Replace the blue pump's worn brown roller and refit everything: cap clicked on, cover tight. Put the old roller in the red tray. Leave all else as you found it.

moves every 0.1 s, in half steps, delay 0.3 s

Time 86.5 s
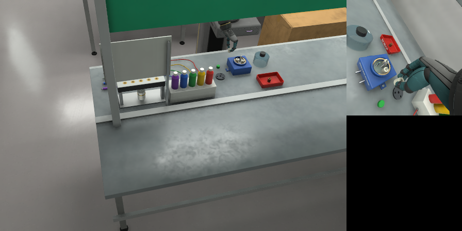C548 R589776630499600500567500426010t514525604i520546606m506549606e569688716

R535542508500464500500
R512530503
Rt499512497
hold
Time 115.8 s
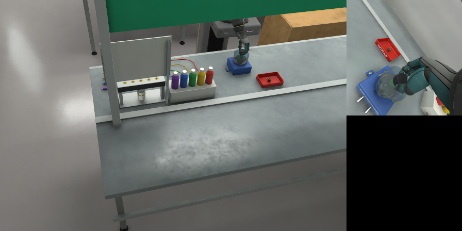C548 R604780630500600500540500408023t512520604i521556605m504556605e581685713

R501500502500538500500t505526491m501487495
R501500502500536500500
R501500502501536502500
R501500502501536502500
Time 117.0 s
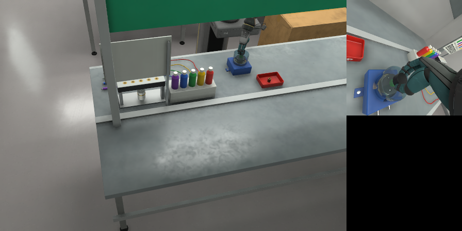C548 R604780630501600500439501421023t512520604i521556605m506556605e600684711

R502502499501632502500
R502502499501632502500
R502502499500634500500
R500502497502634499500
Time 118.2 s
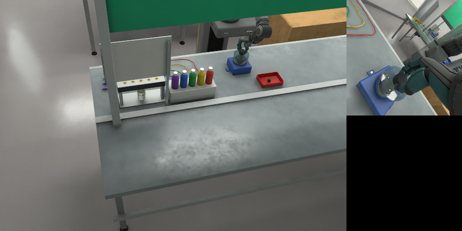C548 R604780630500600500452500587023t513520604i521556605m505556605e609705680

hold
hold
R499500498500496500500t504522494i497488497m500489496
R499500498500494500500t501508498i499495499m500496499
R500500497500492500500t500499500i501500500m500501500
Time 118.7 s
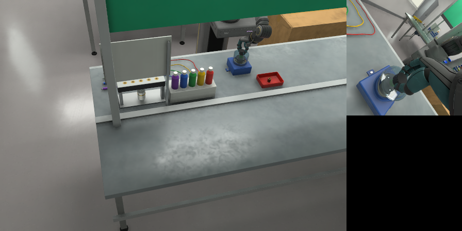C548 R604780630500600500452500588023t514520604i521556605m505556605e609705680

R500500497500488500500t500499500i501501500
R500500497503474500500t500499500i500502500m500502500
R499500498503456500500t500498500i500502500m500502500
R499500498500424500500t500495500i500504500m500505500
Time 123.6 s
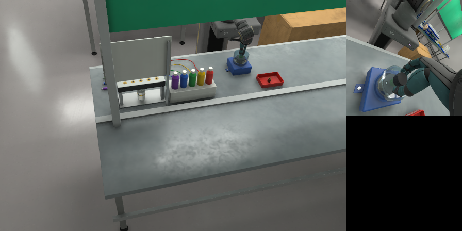C548 R604780630500600500539500592038t513514605i520564606m506565606e572716676

R499500498500578500500t502519494i498490496m499490495
R499500498500608500500t504530488i497484495m499485493
R499498498500628500500t505532486i497483494m499484492
R500498500502636499500t505533487i497481494m499483493
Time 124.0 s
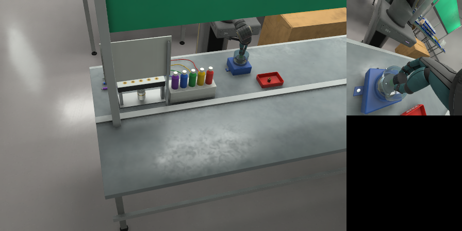C548 R604780630500600500551500586026t512519605i521557606m506558606e571715678

R500498500500638497500
R500498500499638498500t505532486
R500498500500636500500t505533486i496483494
R500498500500636500500
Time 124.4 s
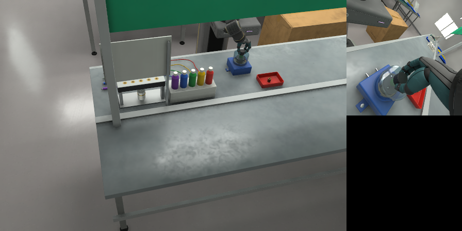C548 R604780630499600500594500534023t512521604i521556605m506557605e564706689

R500498500500636500500
R500498500500630500500
R498498501500602500500
R500498500500570500500t507533486
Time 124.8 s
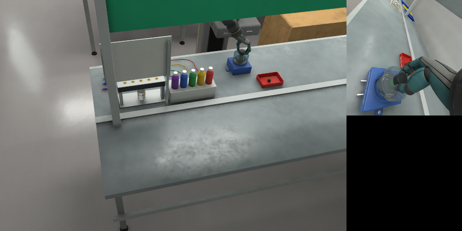C548 R604780630500600500588500453023t511520605i520556606m505556605e569692704

R500498500500546500500
R500498500500538500500
R500500500500536500500
R500500500501536502500
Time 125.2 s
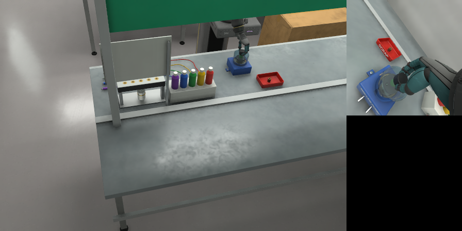C548 R604781630500600501541500409023t511521604i520556606m505557606e584684713

R500498500501534502500
R501498502500536500500
R501498502500536500500
R501498502500538500500
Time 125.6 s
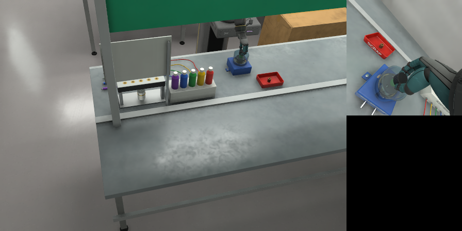C548 R604781630500600501519500402023t512521604i520556606m505557606e591683714

R500498500501538502500i497481493
R500498500500538503500
R500498500500538503500
R500498500500538503500
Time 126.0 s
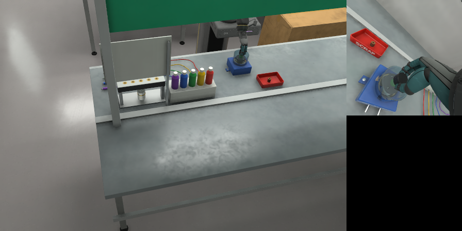C548 R604781630501600500497501400023t512521604i520556606m505557606e597683715

R500498500501556502500e526504487
R500498497501588502500
R500498497501616502500
R502498499500632503500
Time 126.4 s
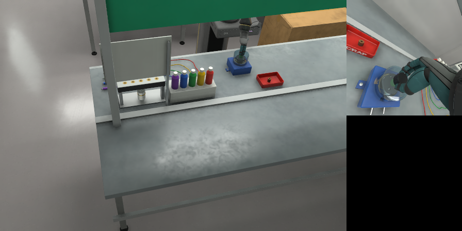C548 R604781630501600500474500403023t512521604i520556606m505557606e599683715

R502498499500624503500
R502498499501604502500
R500498500501584502500
R500498500501572502500t510533486
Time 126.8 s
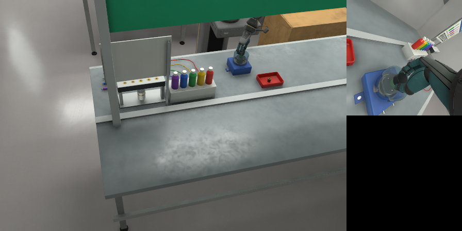C548 R604781630501600500424501436023t512520604i520556606m505556606e607685709

R500498500501570502500
R500498500502570499500
R500498503502570499500
R500498503500570500500t514532486m499482492
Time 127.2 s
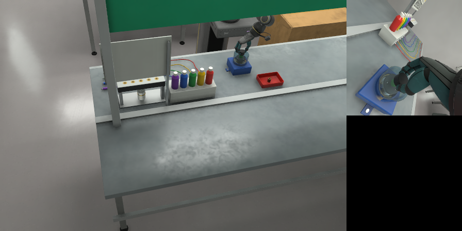C548 R604781629500600500401500487022t508521604i521556606m506557606e614691700

R501498504500570500500t517532486
R501498504502572499500t520532485m498481491
R502496503502564499500
R503496500502548499500t523532485i496483493
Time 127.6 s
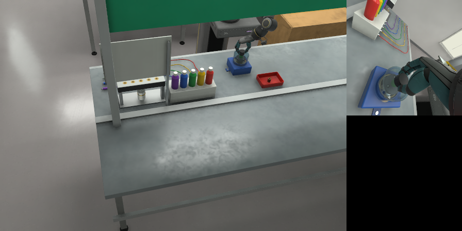C548 R604781629500600500404500527021t503522603i521554605m507558606e617696693

R502496499500534500500i495481492m498482492
R502496499499528498500t525531485
R502496499499528498500
R500496497499526498500
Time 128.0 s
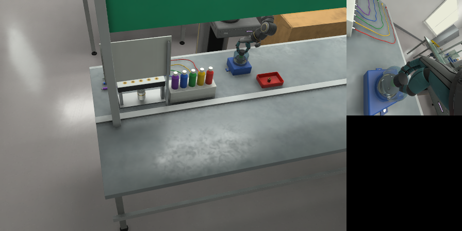C548 R604781630499600500420499560018t501524602i522554605m506557605e617702687

R497496492499526498500t523529486i496478491m499487494
R495496491500526497500
R495496491499526498500
R491496489499524498500t510525489i499482494
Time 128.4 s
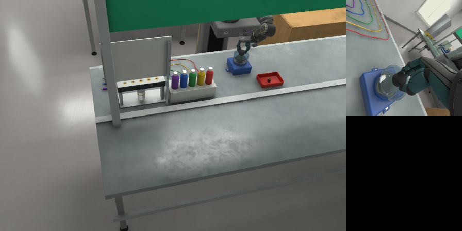C548 R604781631499600500430499572016t504526602i521556605m505553604e617703685

R490496487497524500500
R490496487497524500500
R491496489498520501500t511521491i499483494m501493497
Rt512520492m501493497
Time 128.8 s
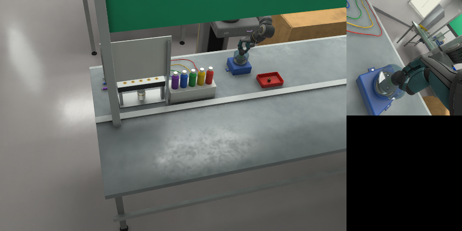C548 R605781631500600501441499581012t505528602i518556605m503548602e617705683

R491496489499506498500t512519493i498484495m501493497
Rt512518493i497485495m501494497
Rt512517494
Rt512516494i497486495
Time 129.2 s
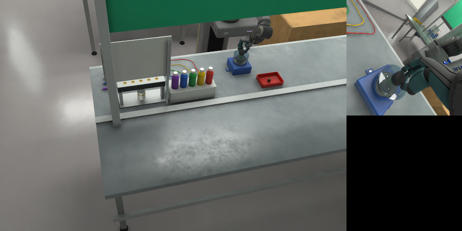C548 R605781631499600501451499587010t502529601i521556605m504549603e616707681

R498500497500500500500m500494498
hold
hold
hold
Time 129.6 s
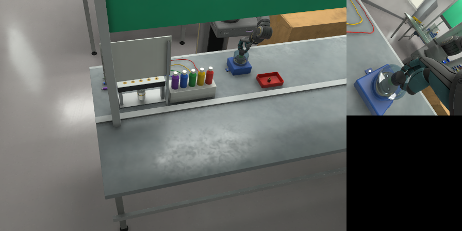C548 R605781631500600501452499588011t503530601i522556605m504550603e616707681

R499500498500500500500
hold
Rt511519493i496482495m500492497
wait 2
R499500498500500500500
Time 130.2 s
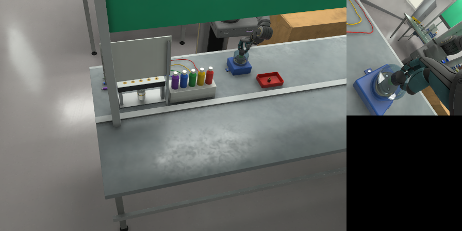C548 R605781631499600502453498588009t504530601i522556606m504547603e616707681

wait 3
R494498492498496497500t510517495i496485495m500495498
R488496489495492497500t509506499i498493498m501504500
R487496487495490497500t507490502i499505499m501514502
R488496489496490498500t509483502i499510499m501516502
R490496490497490500500t510481502i499510499m501518501
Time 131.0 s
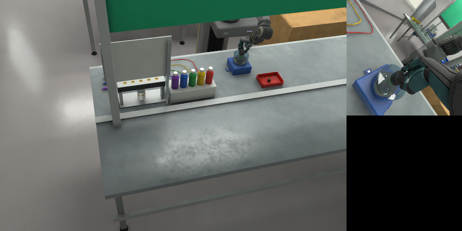C548 R605781631500600502452498588009t504530602i521556606m504547603e616707681

R495498497500490500500t509486501i499508500
R500500500500478500500t503495500i499503500m500505500
R500500500500462500500t499500500m500500501
R500500500500428500500t498502500i500499500
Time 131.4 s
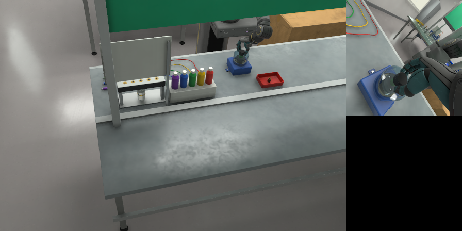C548 R604781630500600500447500585041t512513604i520566605m505566605e616706682

R500498500500398500500m500499500
R500498500500378500500
R498496501500372500500
R498498501500370500500
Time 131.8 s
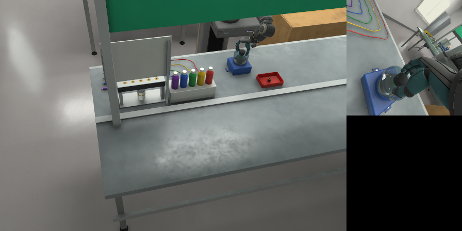C548 R604781630500600500426500567044t513511604i520568605m505568606e617704684

R500498500500376500500
R501500502500412500500
R501500502500454500500
R500500500
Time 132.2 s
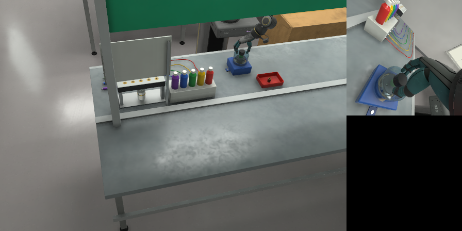C548 R604780630500600501400500496043t513511604i520567605m505567605e616693697

hold
hold
hold
hold
